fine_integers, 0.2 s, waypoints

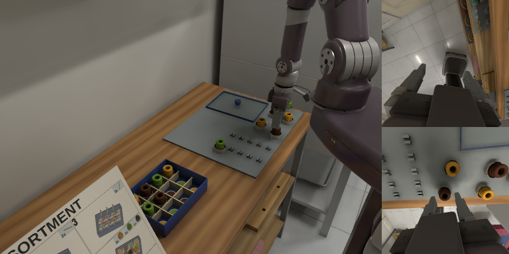R -8 -464 79, 0 -1 -100, -76 -64 1, 46. L 425 231 267, 0 0 -100, 0 -100 0, 94. Base. Camera 682 311 727, -34 -76 -56, -91 40 0
-845,-46424,7912,28411,-13214,63,4603,42498,23070,26744,-31398,0,21,9400,0,0,0

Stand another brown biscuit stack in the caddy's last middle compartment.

-761,-46257,7080,28415,-13218,65,4603,42493,23073,26746,-31404,0,43,9400,16,6,1
